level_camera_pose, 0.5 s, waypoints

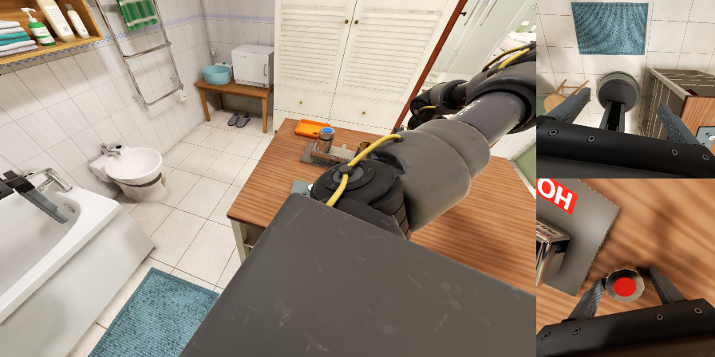R 481 529 541, 0 100 -1, 94 0 35, 76. L -354 258 121, 0 100 0, 52 0 86, 110. Base. Head -59 46. Camera 543, 0 72 70, 100 0 0
R620632385500600499594500535076 L412565280500600500552500586110 B500500500 E500500

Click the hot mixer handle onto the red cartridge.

R620632385500600500594500535076 L411565280500600500552500586110
